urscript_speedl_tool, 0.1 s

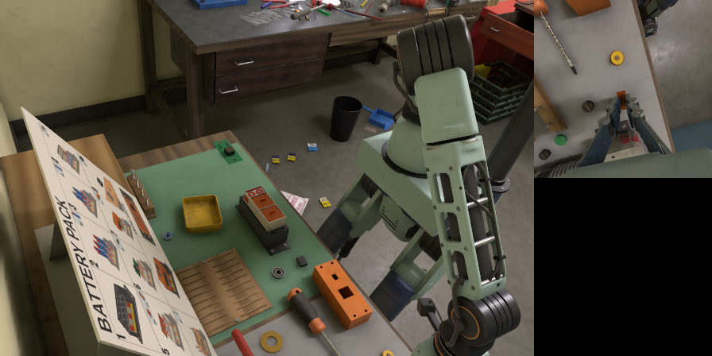R 344 773 309, 0 100 0, 90 0 44, 13. Base. Camera 795, 7 67 74, 99 -11 0

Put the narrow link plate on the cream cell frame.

speedl(in_tool([0.000, 0.000, 0.000, 0.00, 0.00, 0.00]), a=5)
rq_move(255)
set_base([0.000, 0.000, 0.00])
